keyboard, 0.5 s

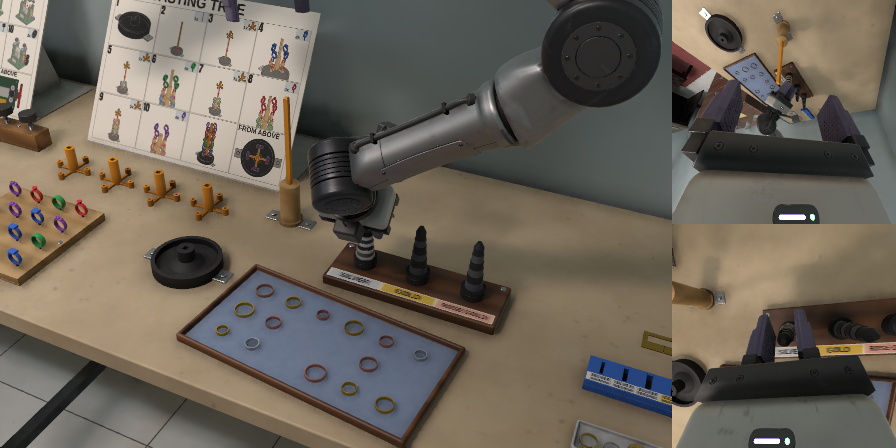R 46 583 840, 23 78 59, 93 0 -37, 27. L -98 350 1042, 10 96 -25, 92 0 38, 94. Base. Camera 670, 0 57 82, 100 0 0

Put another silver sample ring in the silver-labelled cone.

R> a8 r2 s20 z4
